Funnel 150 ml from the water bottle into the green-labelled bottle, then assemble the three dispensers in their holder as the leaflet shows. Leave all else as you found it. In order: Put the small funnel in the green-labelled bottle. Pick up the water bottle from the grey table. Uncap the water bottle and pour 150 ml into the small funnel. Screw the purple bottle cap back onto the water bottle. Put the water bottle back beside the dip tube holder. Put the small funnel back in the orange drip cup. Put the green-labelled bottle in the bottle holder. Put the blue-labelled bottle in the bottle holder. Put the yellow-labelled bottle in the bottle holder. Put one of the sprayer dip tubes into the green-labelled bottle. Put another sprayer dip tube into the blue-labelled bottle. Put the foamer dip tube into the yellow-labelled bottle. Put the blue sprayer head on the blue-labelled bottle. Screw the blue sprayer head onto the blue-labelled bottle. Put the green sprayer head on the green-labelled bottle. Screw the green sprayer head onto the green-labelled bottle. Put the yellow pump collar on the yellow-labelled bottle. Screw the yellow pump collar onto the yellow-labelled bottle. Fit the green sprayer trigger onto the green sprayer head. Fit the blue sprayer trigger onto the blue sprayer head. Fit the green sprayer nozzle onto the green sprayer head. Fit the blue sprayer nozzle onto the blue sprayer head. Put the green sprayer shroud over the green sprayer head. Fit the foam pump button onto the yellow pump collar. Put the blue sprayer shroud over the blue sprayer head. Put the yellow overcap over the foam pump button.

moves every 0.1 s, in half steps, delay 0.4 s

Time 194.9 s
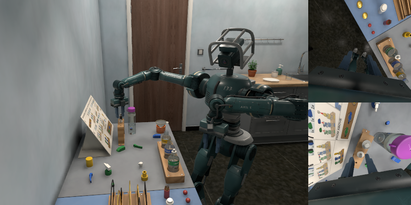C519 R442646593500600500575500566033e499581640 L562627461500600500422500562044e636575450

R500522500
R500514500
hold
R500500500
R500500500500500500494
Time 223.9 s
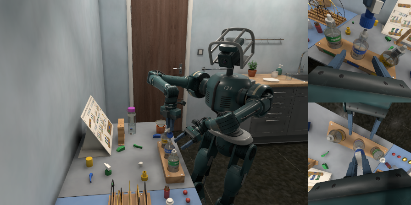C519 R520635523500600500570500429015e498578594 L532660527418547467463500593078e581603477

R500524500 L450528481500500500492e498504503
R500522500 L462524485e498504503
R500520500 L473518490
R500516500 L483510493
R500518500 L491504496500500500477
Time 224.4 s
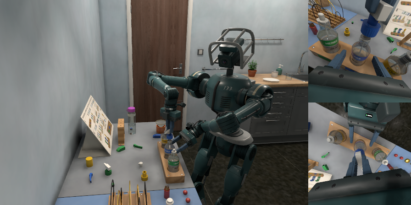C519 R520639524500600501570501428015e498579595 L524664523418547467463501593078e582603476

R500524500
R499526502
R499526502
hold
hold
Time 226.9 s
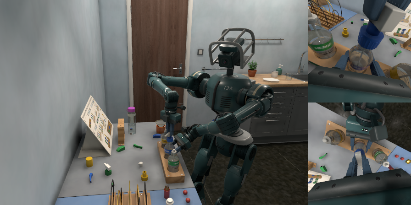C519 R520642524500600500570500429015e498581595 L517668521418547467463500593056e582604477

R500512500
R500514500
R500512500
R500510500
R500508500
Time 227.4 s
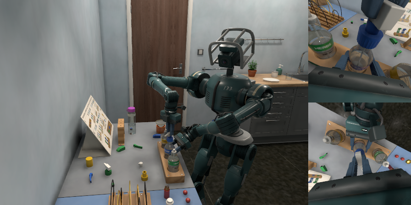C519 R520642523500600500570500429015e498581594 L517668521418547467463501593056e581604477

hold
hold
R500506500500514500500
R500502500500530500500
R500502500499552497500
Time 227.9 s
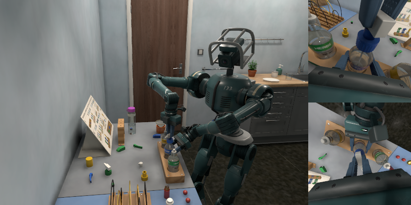C519 R520644523499600501570501429015e498582594 L517668521418547467463501593056e581604477

R499502502499570497500e501492503
R500502500499590497500
R500502500501604498500
R500502500499610497500
R500502500499610497500
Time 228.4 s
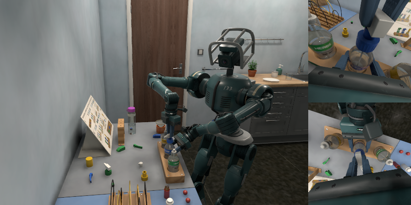C519 R520644523499600501554501416015e498582594 L517668521418547467464501593056e581604477

R500502500499610497500e502488501
R501502498499610497500
R501502498498610499500
R501502498498612499500
R500502500497612498500
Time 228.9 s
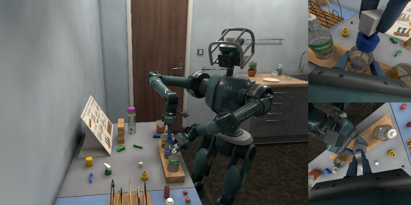C519 R520644523500600501465501406015e498580594 L517668521418547467464502593056e581604477

R500502500497610498500e502486504
R501502498497610498500
R499502497498610499500
R499502497497610498500
R498502499497612498500e504482505
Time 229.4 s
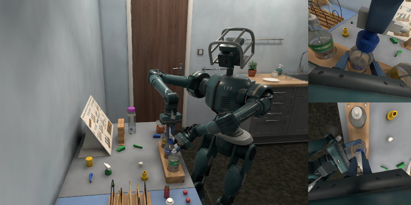C519 R520645523500600501402500481015e499577593 L517668521418547467464502593056e581604477

R498502499496612499500
R499502497497610501500
R499502497497610501500
R498502499497610501500
R498502499497610501500
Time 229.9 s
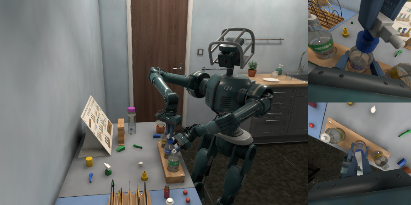C519 R520645523500600501432500574015e500572593 L517668520418547467463502593056e581604477

R498502499497610501500
R498502499497612501500
R498502499499604502500e511478495
R498502499499566502500
R498502499499524502517
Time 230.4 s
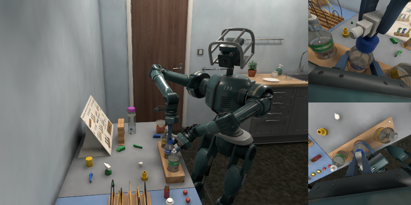C519 R520645523500600500527500596015e502568592 L517668520418547467463502593056e581604477

hold
hold
hold
R500498500
R500486500
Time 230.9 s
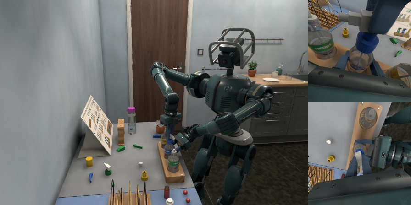C519 R520645523500600500583500556015e504565591 L517668520418547467463501593056e581604477

R500474500500498500500
R500472500500484500500
R500478500501466498500
R500488500500434500500
R499498502500406500500
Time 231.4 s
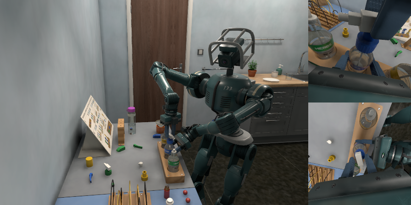C519 R520644523499600500583501556032e504564592 L517668520418547467463501593056e581604477

R500502500500392500500
R498500499500390500500e493516503
R500500500500390500500
R500500500499388502500
R500502500499388502500
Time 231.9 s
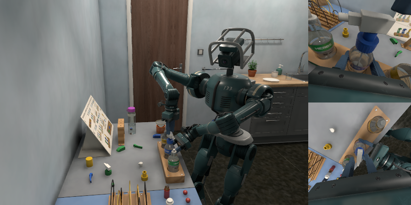C519 R520639523500600500549501587032e503565593 L517668520418547467463501593056e581604477

R500500500500390500500
R500500500500390500500
R500500500499390502500e497508501
R500502500499388502500
R498500499499388502500
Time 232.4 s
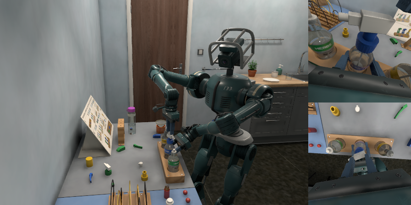C519 R520639523500600499451501587032e501570594 L517668520418547467463501593056e581604477

R498500499500390500500
R500502500500394500500
R500514500500418500500
R499524502500448500500
R500528500500476500500
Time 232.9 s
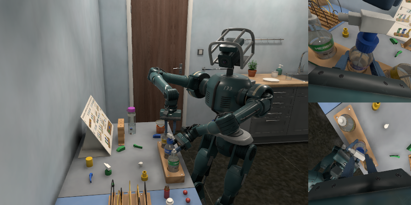C519 R520639523500600499400500504032e499574594 L517668520418547467463501593056e581604477

R500524500
R500514500
hold
hold
R500500500500500500468
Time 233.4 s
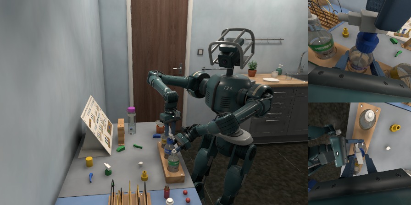C519 R520643523501600500417501444032e498579594 L517668520418547467463501593056e581604477

hold
hold
hold
hold
hold
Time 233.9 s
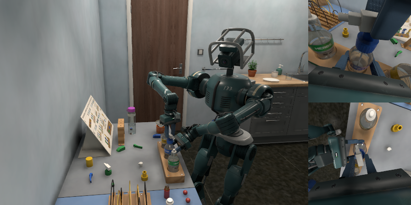C519 R520645523501600500417501444025e498580594 L517668520418547467463501593056e581604477

R500500500500524500500
R500502500500566500500e503486499
R500502500500596500500
R500502500501604498500
R500502500501606498500
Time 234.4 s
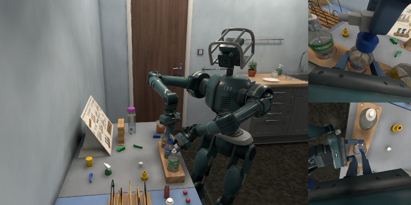C519 R520645523501600500417501444015e498580594 L517668520418547467463501593056e581604477

R500502500501606498500
R500502500501606498500
R500502500499608497500e505486496
R500502500499608497500
R500502500499606497500
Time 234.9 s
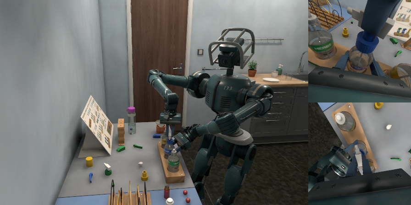C519 R520645523500600499402500520015e499577594 L517668520418547467463501593056e581604477

R498502499499606497500
R498502499499606497500
R498502499499608497500e506484499
R500502500498608496500
R500502500498606496500
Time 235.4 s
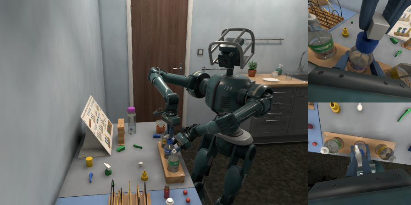C519 R520645523499600500462500592015e500573593 L517668520418547467463502593056e581604477

R500502500497606498500
R500502500497584498500
R500502500497542498500
hold
hold
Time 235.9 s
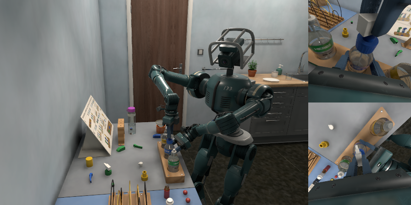C519 R520645523499600501556500583015e502569592 L517668521418547467464502593056e581604477

R498502499498500499517
hold
R501500498
hold
R500496500
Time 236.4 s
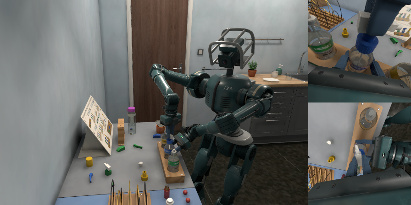C519 R520645523499600501583501556015e502568592 L517668521418547467464502593056e581604477

R500486500
R500474500498496499500
R500472500500484500500
R498478499500466500500
R498488499500434500500
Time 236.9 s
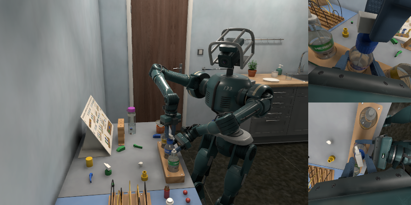C519 R520645523499600500583501556032e502568592 L517668520418547467463501593056e581604477

R500498500500404500500e495510504
R500502500500392500500
R500502500499390502500
R500500500499390502500
R500500500499388502500
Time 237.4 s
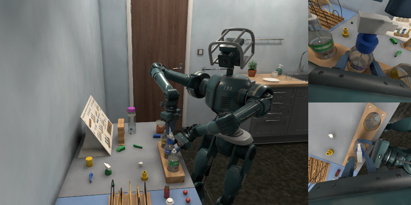C519 R520640523500600500565501576032e502567594 L517668520418547467463501593056e581604477

R500500500502388501500
R498500499502390501500e497512498
R498500499500390500500
R500500500500388500500
R500502500499388502500
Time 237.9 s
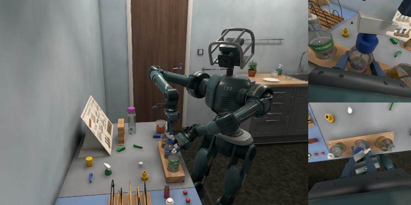C519 R520640523500600499470501595032e500572594 L517668520418547467463501593056e581604477

R500502500499390502500
R500500500500390500500e498508499
R500502500500394500500
R500512500500418500500
R500524500500448500500
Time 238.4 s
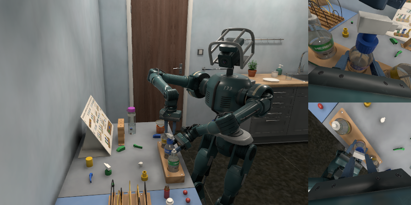C519 R520640523500600500403500524032e499576594 L517668520418547467463501593056e581604477

R500528500500476500500
R500524500
R500514500
hold
hold
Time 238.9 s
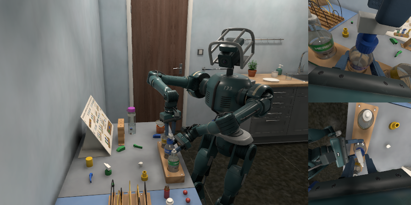C519 R520642523501600500416501446032e498579594 L517668520418547467463501593056e581604477

R500500500500500500468
hold
hold
hold
R500500500
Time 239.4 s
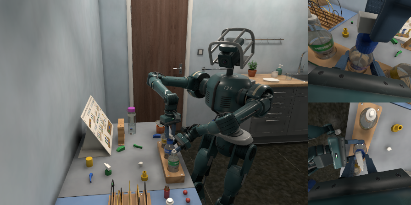C519 R520646523500600500417500444032e498581594 L517668520418547467463501593056e581604477

hold
hold
hold
R500500500500538500500
R500500500500578500500
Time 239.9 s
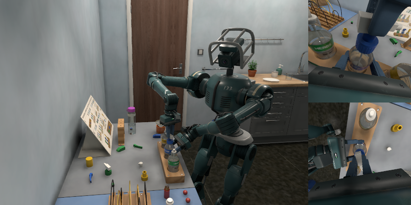C519 R520646523500600500417500444015e498581594 L517668520418547467463501593056e581604477

R500500500501594498500e503488499
R500500500501594498500
R500500500501594498500
R500500500499594497500
R500500500499596497500
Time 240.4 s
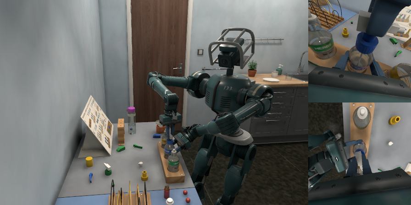C519 R520646523500600500405500468015e498581594 L517668520418547467463501593056e581604477

R500500500499592497500
R501500498499572497500
R501500498499550497500e502490501
R500500500499538497500
R500500500499536497500
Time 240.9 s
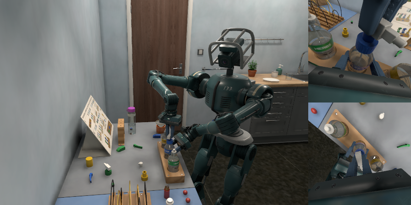C519 R520646523500600500415500552015e499578594 L517668520418547467463501593056e581604477

R500500500499538497500
R500500500499536497500
R498500499499530497500
R498500499499524497500
R500500500500496500500 L500500500500500500500
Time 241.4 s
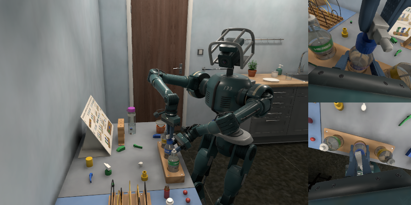C519 R520646523499600500447500585015e499576593 L517668521418547469465502594056e582603476

hold
hold
hold
hold
L499500502500502500520
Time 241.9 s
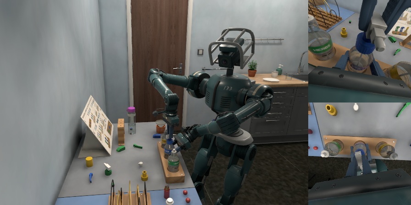C519 R520646523499600500461500592015e499575593 L517668520417547470467502594056e582603476

hold
L500500500
hold
L506496502
L527484510
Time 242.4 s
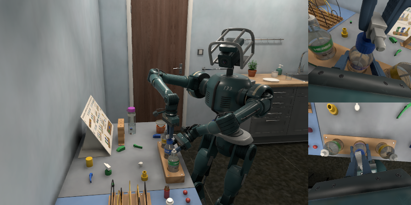C519 R520646523499600500459500591015e499576593 L517668521418547469466502594063e582604476

L541476515
L529482510e501494498
R500500500500492500500 L509494504e498492499
R500500500500456500500
R500500500500418500500
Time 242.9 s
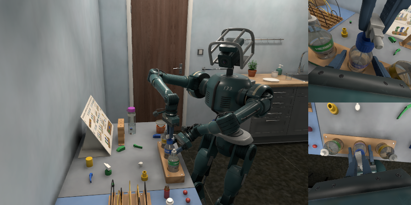C519 R520646523499600500458500591015e499576593 L519667521417547470466502594076e582603476

R500500500500402500500
R500500500500410500500
R500500500499446502500
R500500500499480502517
hold
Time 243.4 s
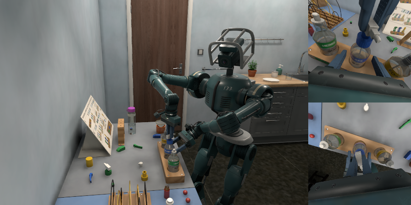C519 R520646523499600500432500573015e499577593 L523664523417547470466502594076e582602476

hold
hold
R500494500
R500470500
R497446508
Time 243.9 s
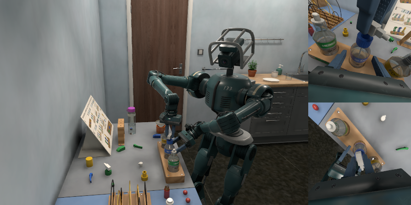C519 R520646523499600499408499538027e498578594 L523664523417547469466502594076e582602476

R487440537e497466544
R476448568 L507496504
R466462595501500498500 L529478514
R459474609 L547452527e497484501
R459484617 L539420538e488466511
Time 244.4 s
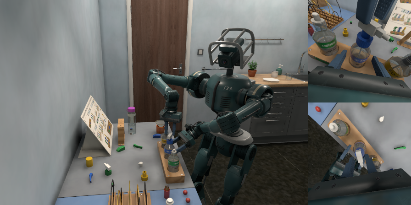C519 R520640524499600499408499539032e499576595 L523664523417547470466502594076e582602476

R461492620 L519396539e485448512
R464494623503500499500 L497386512
R468494620 L482390483e525432473
R472490614 L479406467e535434468
R476490604 L482428469e534450470
